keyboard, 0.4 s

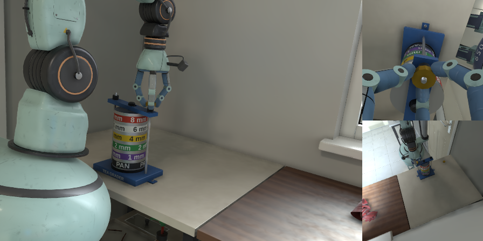R -68 187 963, 1 100 1, -82 1 -57, 22, tips 0 -18 145, 18 10 146, -16 9 146. Base. Camera 1168, 2 23 97, 100 -10 0

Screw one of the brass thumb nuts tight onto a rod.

> e10 z7 thumb 0 -14 5 index 20 13 9 middle -19 5 7
